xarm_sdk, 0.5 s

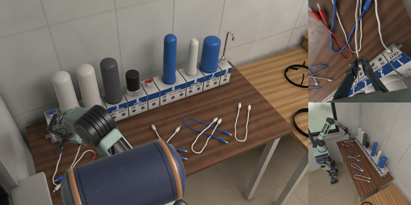R 596 167 120, 31 -22 -92, 58 82 0, 14. Base. Camera -308 193 1298, 62 -27 -74, -40 -92 -1
arm.set_servo_cartesian([595.6, 167.4, 120.0, -179.9, 22.4, 144.9])
arm.set_gripper_position(86)
base.move(0.0, 0.0, 0.0)

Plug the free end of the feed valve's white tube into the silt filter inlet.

arm.set_servo_cartesian([643.2, 184.8, 96.9, -180.3, 19.4, 174.7])
arm.set_gripper_position(2)
base.move(0.2, 0.0, 0.0)
